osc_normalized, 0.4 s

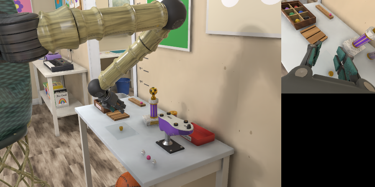R 662 -138 871, 73 3 -68, 4 -100 0, 48. Base. Camera -407 -877 1344, 84 46 -29, 48 -88 -3

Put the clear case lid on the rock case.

[-0.302, -0.264, -0.125, 0.016, -0.010, 0.142, 0.14, 0.000, 0.000, 0.000]
